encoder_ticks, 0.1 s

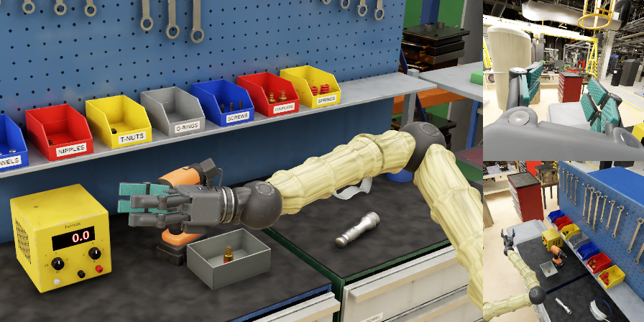R joints 134 64 61 125 0 27 122, 759 -176 360, 85 51 15, 53 -82 -20, 80. Torso joints 612. Camera 383 798 877, 18 -90 -39, -98 -20 2
3567,2774,2747,3471,2043,2354,3433,80,612

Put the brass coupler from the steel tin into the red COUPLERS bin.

3645,2779,2653,3488,2162,2416,3349,80,612
